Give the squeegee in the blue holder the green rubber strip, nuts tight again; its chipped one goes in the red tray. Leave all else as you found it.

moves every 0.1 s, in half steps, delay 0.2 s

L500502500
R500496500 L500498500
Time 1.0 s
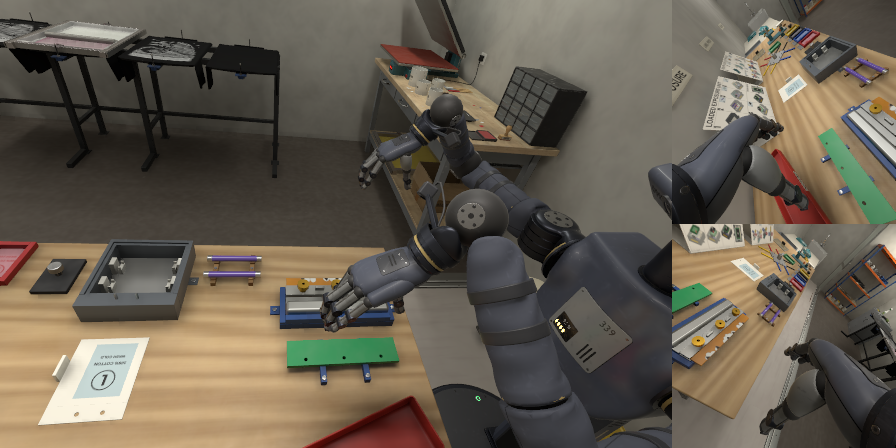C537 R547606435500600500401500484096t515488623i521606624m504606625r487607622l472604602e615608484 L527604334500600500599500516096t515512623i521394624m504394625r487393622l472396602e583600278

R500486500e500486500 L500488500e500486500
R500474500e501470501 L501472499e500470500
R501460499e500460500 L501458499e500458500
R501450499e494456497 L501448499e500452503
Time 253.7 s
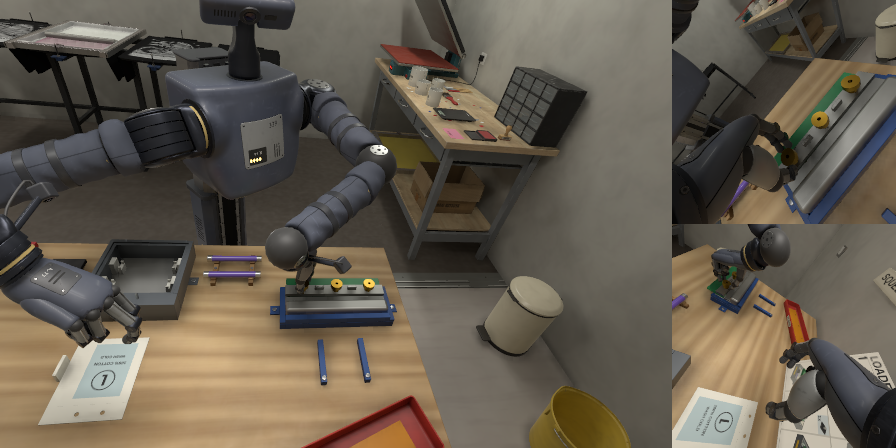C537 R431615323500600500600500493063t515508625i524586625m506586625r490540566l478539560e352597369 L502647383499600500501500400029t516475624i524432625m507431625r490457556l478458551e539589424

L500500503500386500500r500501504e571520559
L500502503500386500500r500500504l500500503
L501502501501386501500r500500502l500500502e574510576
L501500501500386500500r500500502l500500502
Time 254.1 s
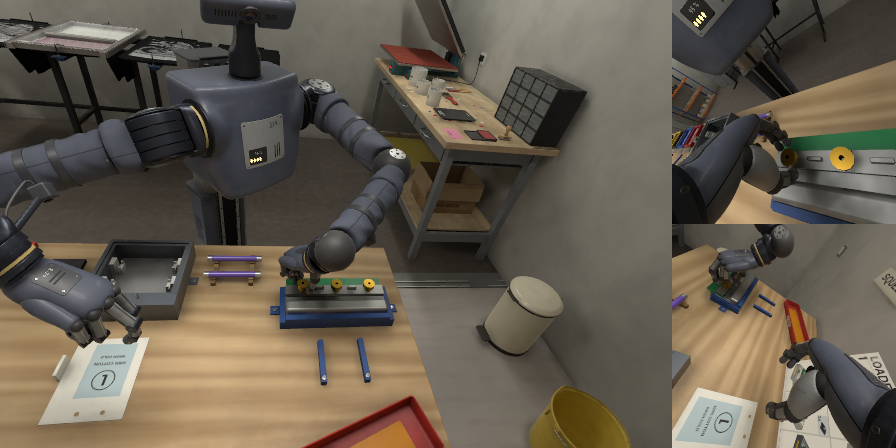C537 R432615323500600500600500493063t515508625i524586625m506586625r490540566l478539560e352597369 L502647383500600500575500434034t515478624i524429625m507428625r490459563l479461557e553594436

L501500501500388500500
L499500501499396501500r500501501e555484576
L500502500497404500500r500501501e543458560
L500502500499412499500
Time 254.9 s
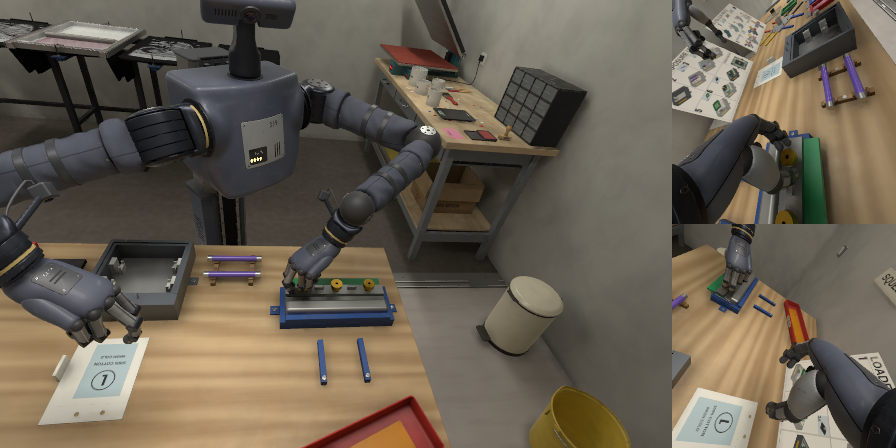C537 R432615323500600500600500493063t515508625i524586625m506586625r490540566l478539560e352597369 L502647383500600501575499566034t515478624i524429625m507428625r490460566l478461559e571582458

L501500501500418500500
L501500499499410501500
L500504497500402500500
L500502497499392499500
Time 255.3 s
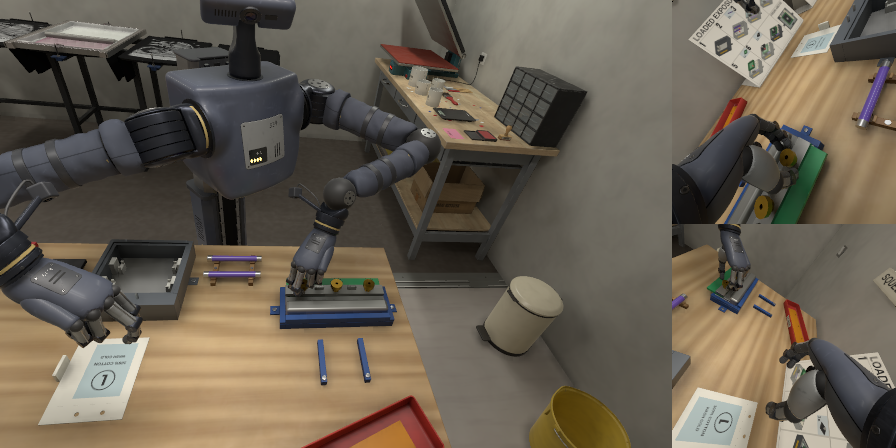C537 R432615323500600500600500493063t515508625i524586625m506586625r490540566l478539560e352597369 L502647384500600501528499596034t515478624i524429625m507428625r490460566l478461559e570592459

L500500497500386497500e443536421
L499502499501386499500
L499502499501386499500e424506412
L499502501503386497500e423490416
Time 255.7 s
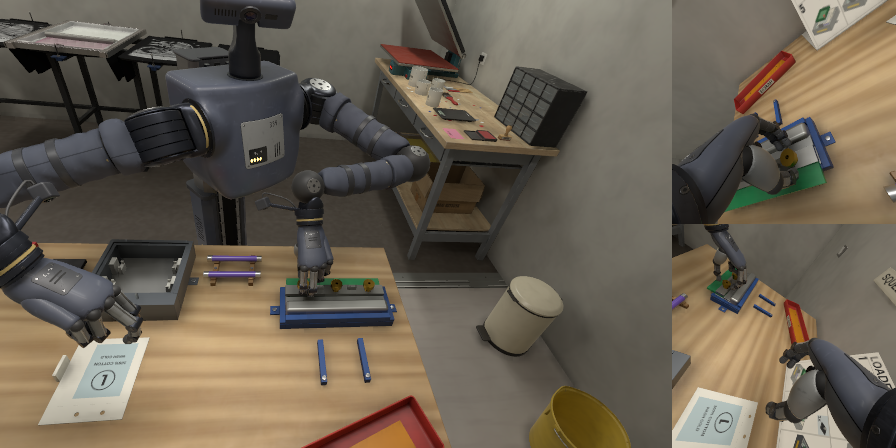C537 R432615323500600500600500493063t515508625i524586625m506586625r490540566l478539560e353597369 L502647383499600500452500588034t515478624i524429625m507428625r490460566l478461559e559600445

L501500501503388497500e431448421
L499502501504388498500e437418430
L501500501504386498500e437418441
L500500500501404499500t500493500i499506500m500506500e449446460
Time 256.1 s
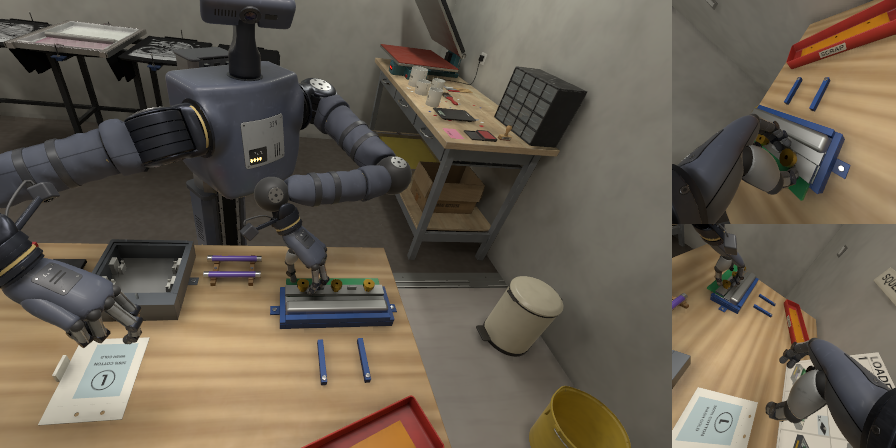C537 R432615323500600500600500493063t515508625i524586625m506586625r490540566l478539560e353597369 L502647383499600499403499525034t515478624i524429625m507428625r490460566l478461559e545591429

L500502500501446499500t500488500i499512500m499511500
L501506501m500511500
Lt500497499i500501500m500501500r500500499
L501504501501518501500t500491497i499501498m500501498r500500497l501500498
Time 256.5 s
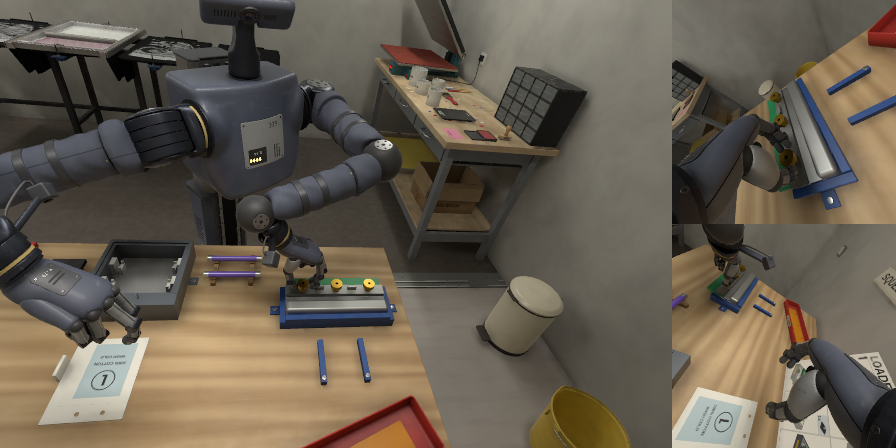C537 R431615323500600500600500493063t515508625i524586625m506586625r490540566l478539560e353597369 L502647383500600500404500470021t515472625i524436626m506435625r490460566l478461559e538585424

L500506500501560501500t501485495i499503498m499503497e529514519
L501504501500596500500t500486496r500500497l501500497e548528534
L503502503499612501500t500487496i500506498m500506498r500500497e562542551
L503502503499616501500r500500497l500500498e573532563
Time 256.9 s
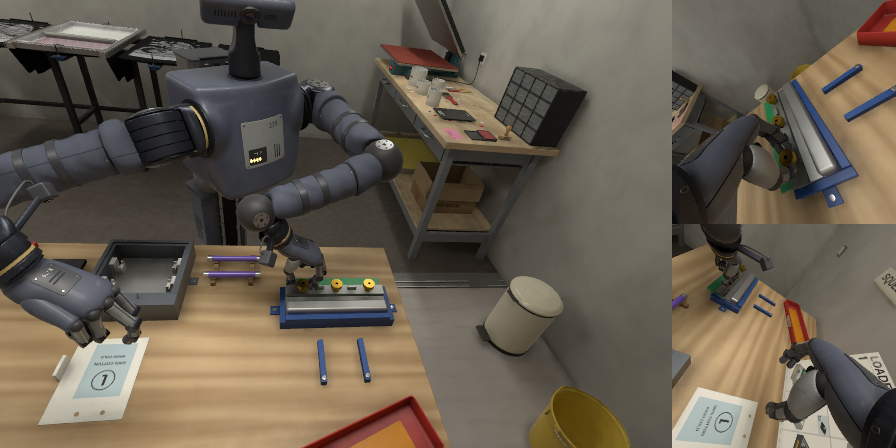C537 R431615323501600500600499493063t515508625i524586625m506586625r490540566l478539560e352597369 L502648383499600501400499498020t516470624i523436625m506435624r490460564l479461557e543588427

L504502501497616500500i499506499r500500497l500500498
L503502500499616499500m500505499r500500497l500499498e579486577
L501502501499616499500
L501502501499616501500r500499498l500499498
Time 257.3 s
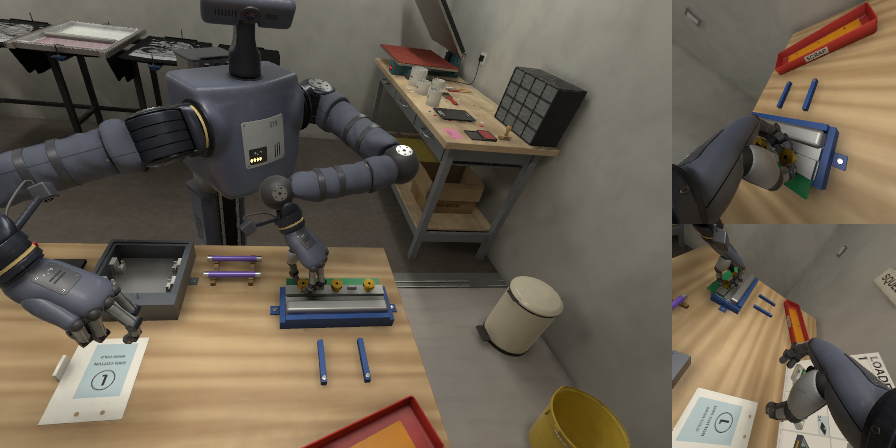C537 R432615323500600500600500493063t515508625i524586625m506586625r490540566l478539560e352597369 L502648383499600500424499565020t516471624i524437625m506436624r490460561l479461555e554590437

L501502501499614501500e552466576
L501502501499608501500
L501502499499592501500r499499498l500499498
L501502499499576501500e506456517
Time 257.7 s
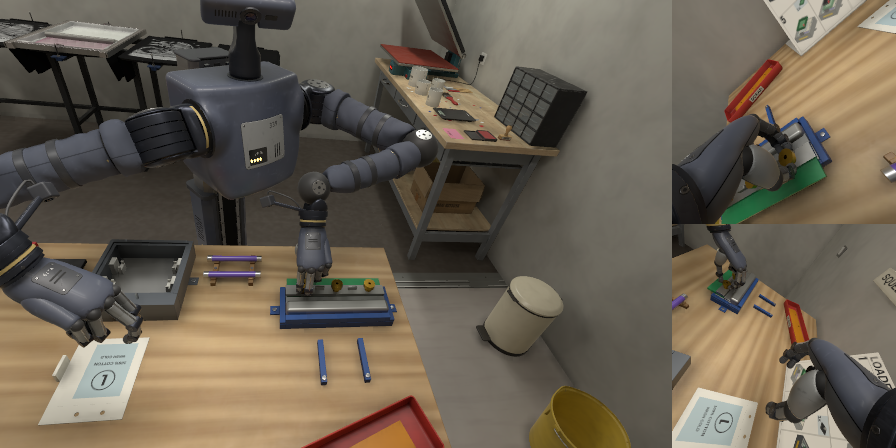C537 R432614323500600500600500493063t515508625i524586625m506586625r490540566l478539560e352597369 L502648384500600501506499600020t516471624i523436625m506435625r490459558l478459552e569583455

L501502499499568501500
L501502499499566501500r500498499
L503502497499564501500
L500502497500564500500e501552499
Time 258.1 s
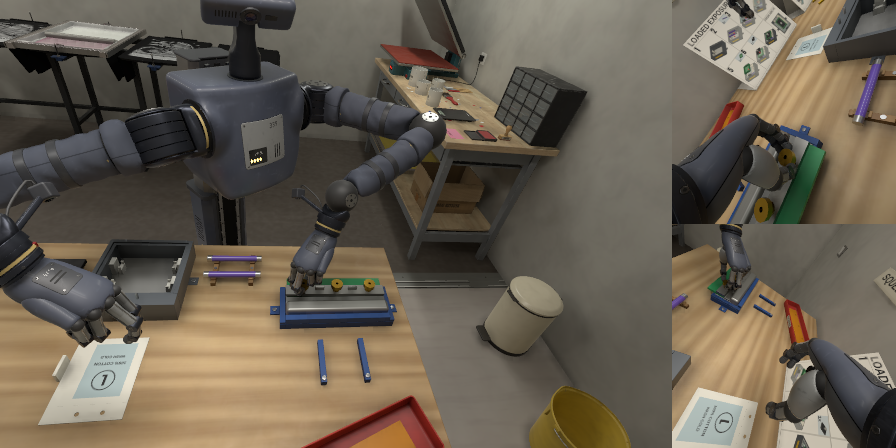C537 R432615323500600500600500493063t515508625i524586625m506586625r490540566l478539560e353598369 L502648384500600501558499582020t516471624i523437625m506435625r490458556l478458551e570575457

L500502497500568500500e494592492
L499502499500584500500e481610482
L499502499499600501500
L499502499501610501500t499486496
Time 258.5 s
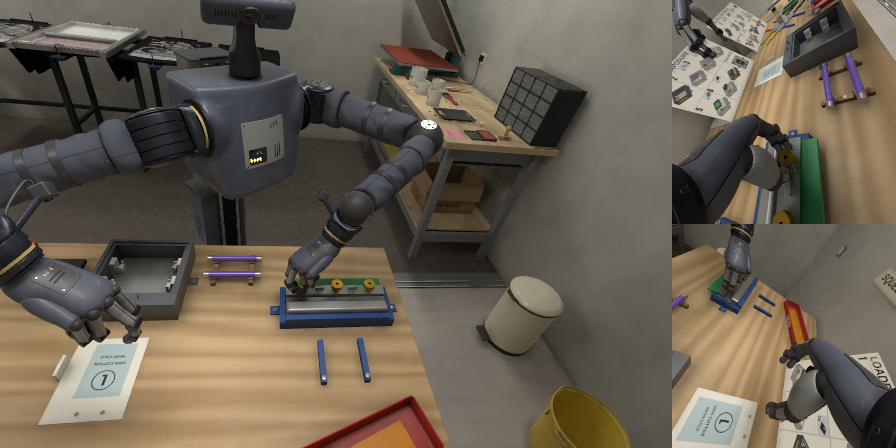C537 R432615323500600500600500493063t515508625i524586625m506586625r490540566l478539560e353597369 L502648384500600500586499551020t516471624i523437625m506436625r490457556l478458551e569585456

L499502499500614500500
L497502500500614500500e431498413
L497502500500616500500
L497502500501616499500e423482424
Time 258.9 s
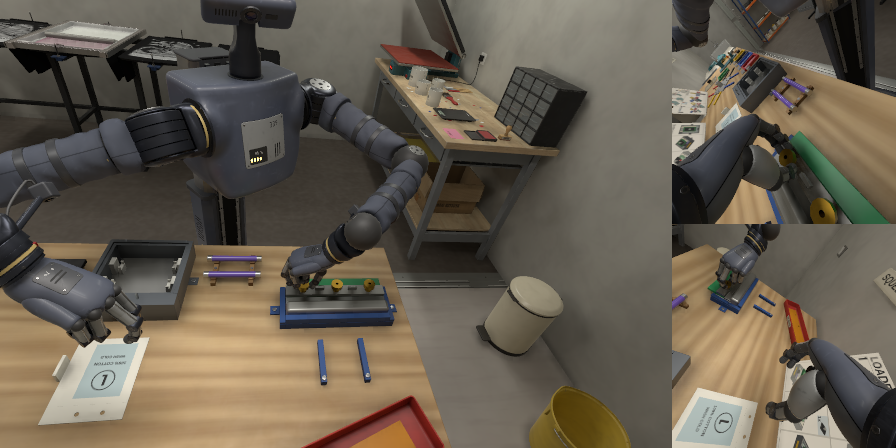C537 R432615323500600500600500493063t515508625i524586625m506586625r490540566l478539560e352597369 L503648383499600499595500468020t516471624i523437625m506435625r490457556l478458551e557595440

L497502500501616499500
L497500500500616497500e431478445
L496500502500616497500
L497502503500616497500t498487496e452468466
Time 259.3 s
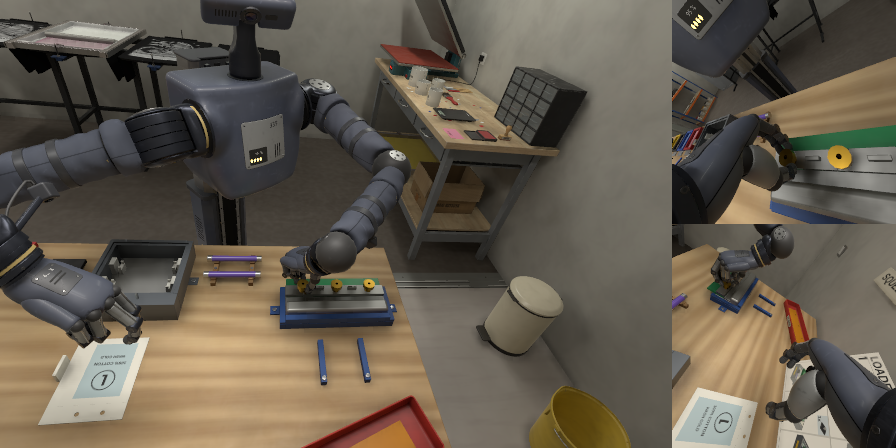C537 R432615323500600500600500493063t515508625i524586625m506586625r490540566l478539560e353597369 L502648383499600500540500408020t516471624i523437625m506435625r490457556l478458551e542592427

L497500503501608499500
L497500503501570499500
L497500503500528497500
L499500501499506499500
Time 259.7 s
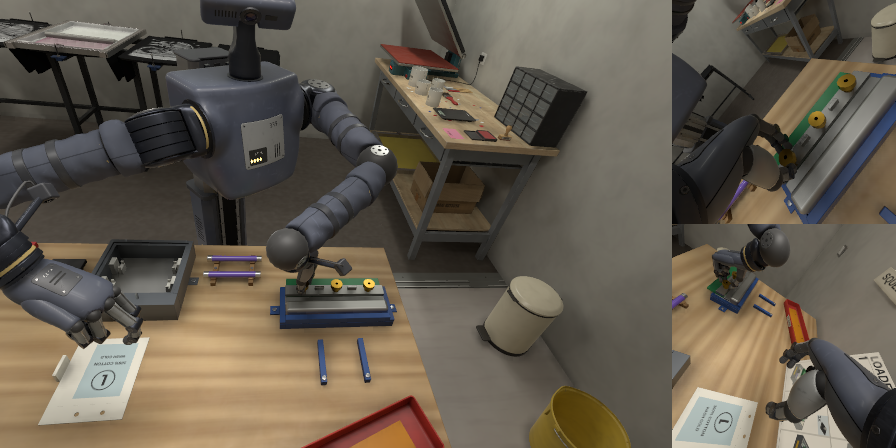C537 R432615323500600500600500493063t515508625i524586625m506586625r490540566l478539560e353597369 L502648383499600501464500407020t516471624i523436625m506435625r490457556l478458551e535587422

hold
hold
Lt499490498i500504499m500504499
L499500501500498500500t500497499i500501499m500501499
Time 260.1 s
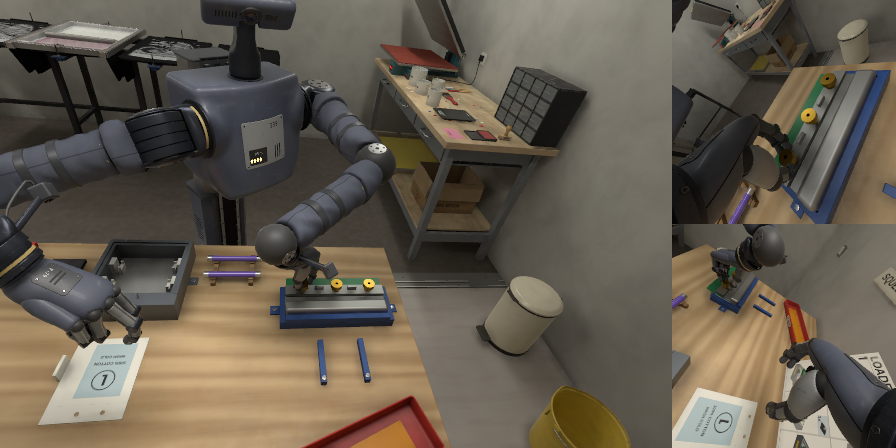C537 R432615323500600500600500493063t515508625i524586625m506586625r490540566l478539560e353597369 L502648383499600500459500409020t515471624i523436625m507435625r490457556l478458551e535586422

Lt500501500i500499500m500499500e499492499
L499498501499492499500t500502500i499498500m500498500
L499496501499454499500t500503500i500497500m500497500
L500500503501412499500t500504500i500496500m500496500
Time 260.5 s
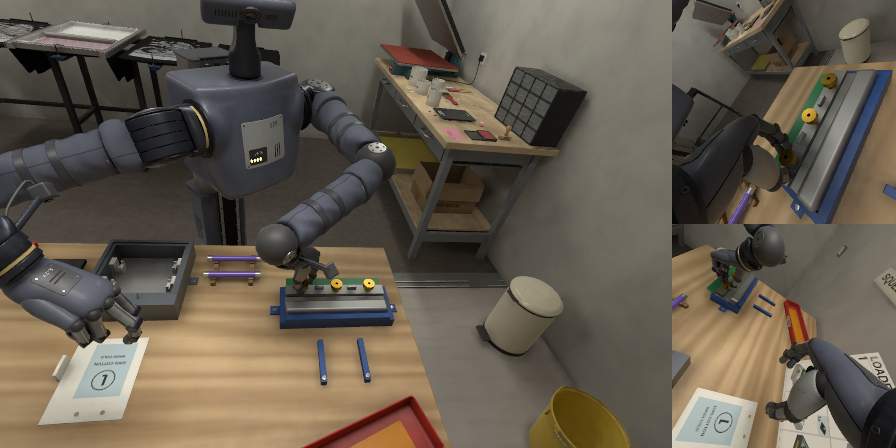C537 R432615323500600500600500493063t515508625i524586625m506586625r490540566l478539560e352597369 L502647383499600500461500408023t515473624i524435625m507434625r490457556l478458551e535585422

L503502500503390500500t500504500i500494500m500496500r500502504l500501504e535528524
L503502500500386500500l500501503
L501500501500386500500i500498500r500502507l501502505e564518546
L500502503500386500500r500500504l500500503
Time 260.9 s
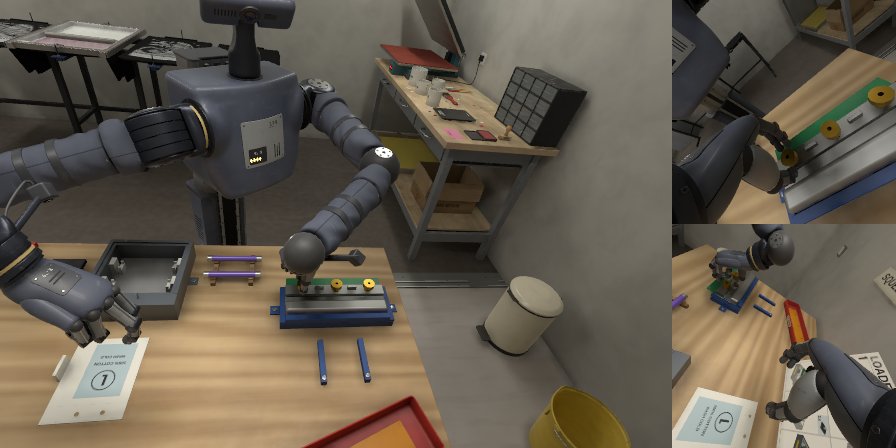C537 R432615323500600500600500493063t515508625i524586625m506586625r490540566l478539560e352597369 L502647383500600500522500402032t515476624i523429625m507429625r490458558l478459553e539590424

L501500501500386500500r500500502l500499503e576514569
L501500501500386500500r500500502l500500502
L501502501500386500500r500500502e572504581
L501502501499386501500r500500502
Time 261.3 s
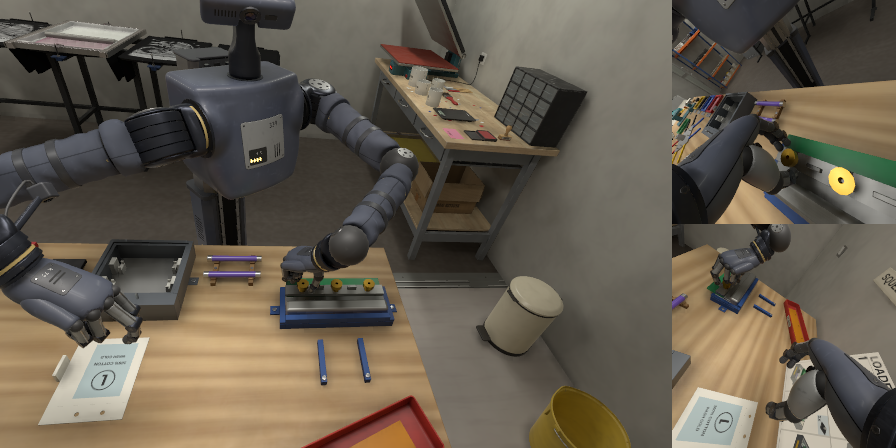C537 R432615323500600500600500493063t515508625i524586625m506586625r490540566l478539560e352597369 L502647383500600501592500460033t515477624i524428625m507429625r490459563l478459557e556594440

L501500501497394500500r500500502l500500501
L499500501497404500500e543460560
L499502501499414499500l501500501
L499500501500422500500e519438526
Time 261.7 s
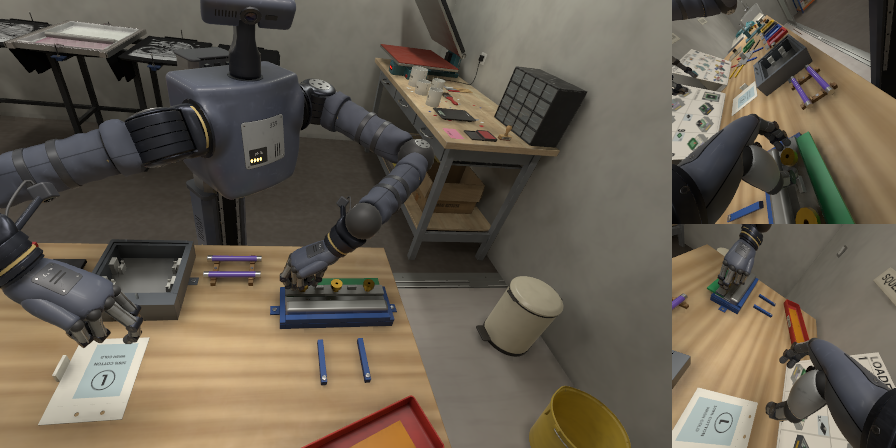C537 R432615323500600500600500493063t515508625i524586625m506586625r490540566l478539560e353597369 L502647383500600500593500536033t515477624i524428625m507429625r490459565l478460558e568590455

Re499498501 L499502501501426501500l501501501e510462518
L499502501501428501500e509514520
L499502501500424500500e503554514
L500500500499418499500
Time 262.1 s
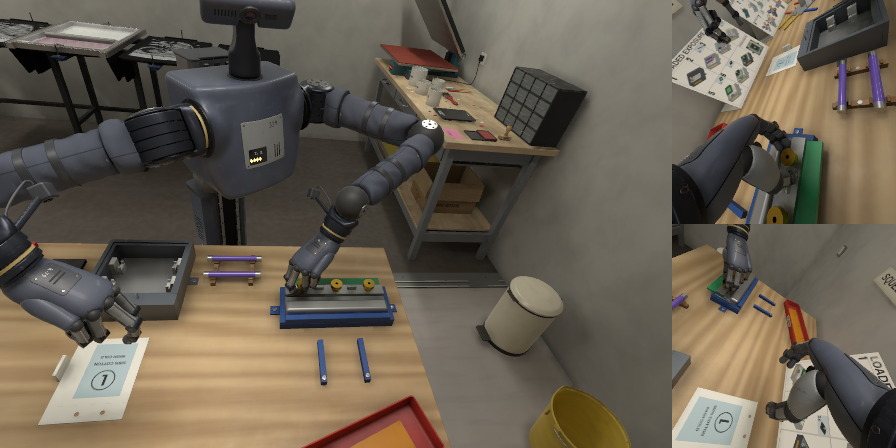C537 R432615323500600500600500493063t515508625i524586625m506586625r490540566l478539560e352597369 L502647384500600501561499579033t515477624i524428625m507429625r490459566l479461559e571584459

L501500499499410499500
L500500497500402500500
L500502497500392500500
L500502497500386497500e443536421
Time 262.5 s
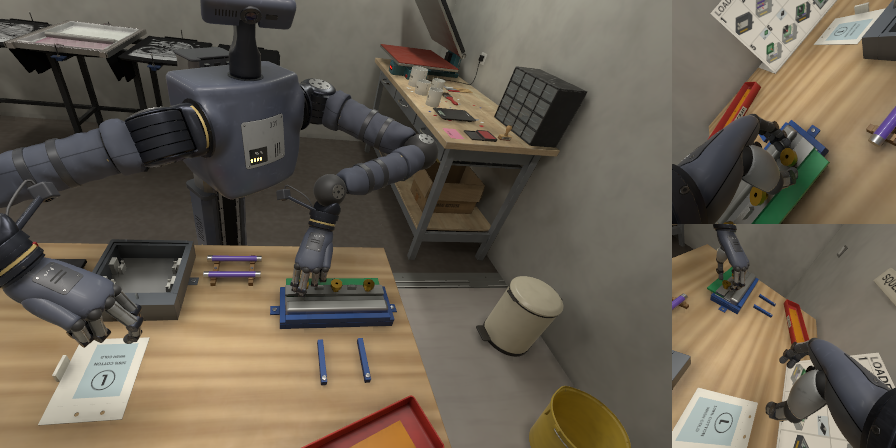C537 R432615323500600500600500493063t515508625i524586625m506586625r490540566l478539560e352597369 L502647384499600501501499600033t515477624i524428625m507429625r490459566l479461560e568594456

L500502500500386497500
L499502501501386499500e425504413
L500502500501386499500e427484417
L500500500503388497500e430450420
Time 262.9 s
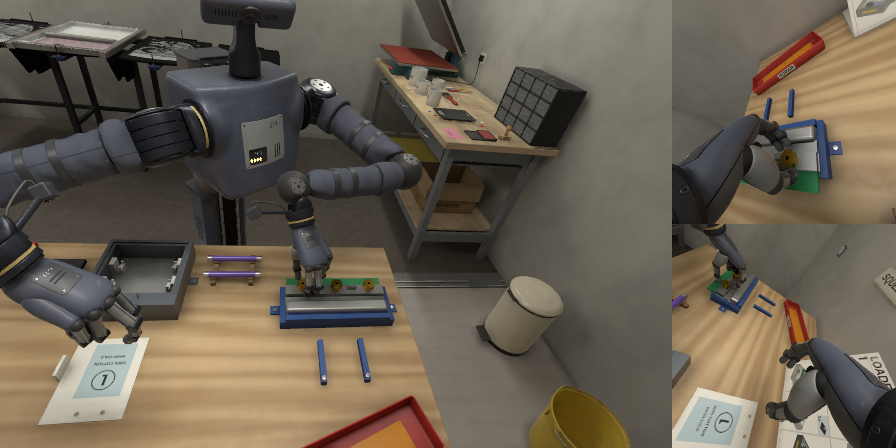C537 R432615323500600500600500493063t515508625i524586625m506586625r490540566l478539560e352597369 L502647383498600500435499576033t515477624i524428625m507429625r490459566l479461560e559601445

L499500501504388498500e431424427
L501500501504386498500e437416441
L501500501503402500500t500494500i500506500m500506500e448444459
L500504500501446499500t500489500i500512500m500512500
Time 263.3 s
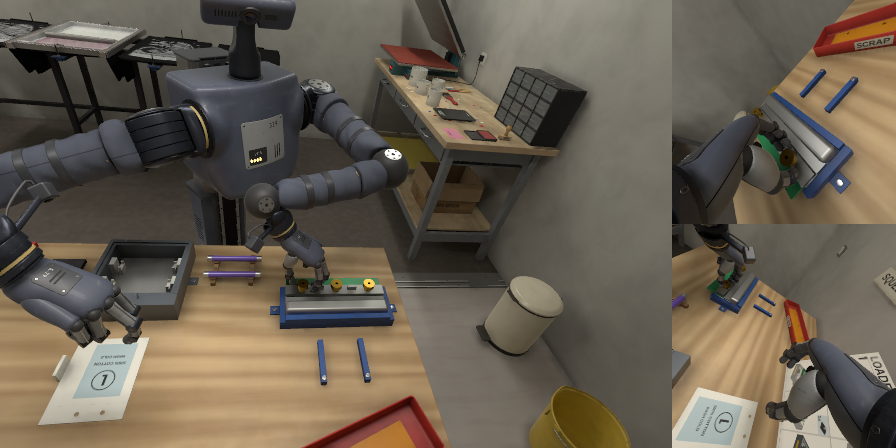C537 R432615323500600500600500493063t515508625i524586625m506586625r490540566l478539560e352597369 L502647383499600500400499494033t515477624i524428625m507429625r490459566l479461560e542588426

L501506501t500495500i500506500m500505500
Lt500497499i500500499l500500499
L501504501501516501500t500492498i499500499m499501498r500500497l500500497
L500504500501556501500t501489497i499502499m499502498e527514518
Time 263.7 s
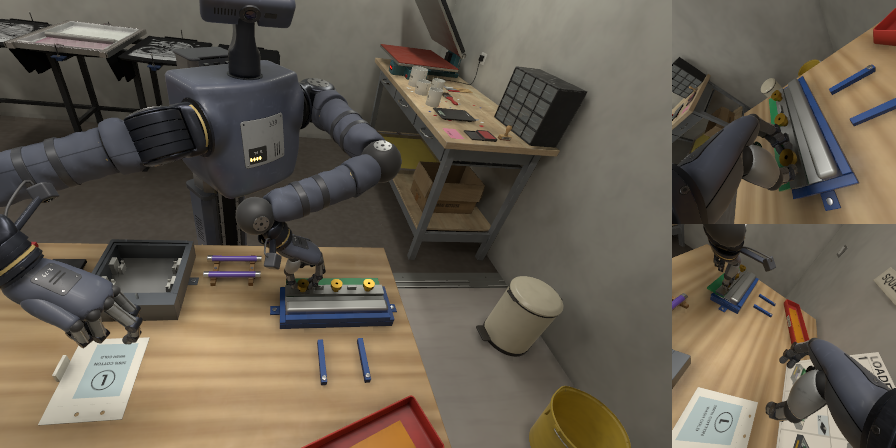C537 R432615323500600500600500493063t515508625i524586625m506586625r490540566l478539560e352597369 L502648383500600500404500471023t515473624i524435625m507435625r490459566l479461559e538585424

L501502501500592500500t500491497r500500497l501500497e546530533
L503502503499608501500t500490498i500505499m500504499r500500497l501499498e559542548
L504502501499610501500t499491498l501499498e567530558
L503502500497608500500r500500497l500500498
